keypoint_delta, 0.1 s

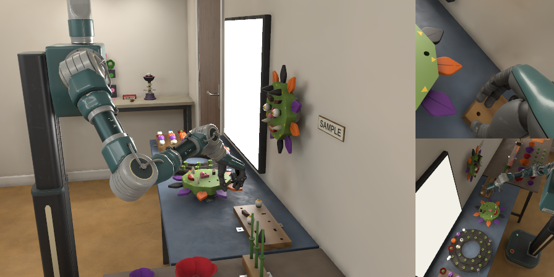R 74 531 1224, -1 100 -1, 90 1 44, 26, tips 15 27 124, 24 67 125, 6 67 125, -10 40 66, -21 39 60. Base. Camera 626, 0 28 96, 100 1 0

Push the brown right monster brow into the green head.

R532539455503500505497499496t500499500i500500500m500500500r500500500l500500499 B500500500
